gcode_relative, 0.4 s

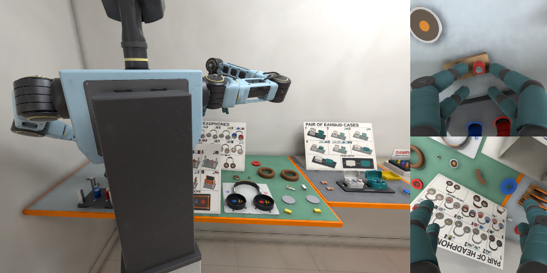R 332 -361 379, 0 0 -100, 0 100 0, 112, tips 19 -66 131, 19 66 131, -19 66 131, -19 -66 131. L 438 143 27, 0 1 -100, -65 -76 -1, 26, tips 19 21 131, 19 -21 131, -19 -21 131, -19 21 131. Base. Camera -522 27 590, 87 -35 -35, -37 -93 0

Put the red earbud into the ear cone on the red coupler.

T2 G91 G1 X0.0 Y-0.3 Z1.2 A0.0 B0.0 C0.0 S11.6
T2 M100 (thumb) 0.0 -8.4 0.0
T2 M100 (index) 0.0 8.0 0.0
T2 M100 (middle) 0.0 6.4 0.0
T2 M100 (ring) 0.0 -6.4 0.1
